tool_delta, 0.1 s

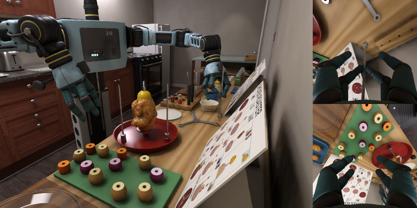R -187 184 473, 37 93 7, -20 0 98, 52, tips 18 -34 131, 19 34 131, -19 34 131, -19 -34 131. L 254 226 720, 13 91 -39, 95 -1 30, 60, tips 18 38 131, 19 -38 132, -19 -10 130, -19 8 130. Base. Camera 1197, -1 34 94, 100 2 0

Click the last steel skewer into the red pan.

R500500500500500500501t500499500i500500500m500500500r500500500 L537434479515501530501t500500500i500501500m500505498r500494497 B500500500
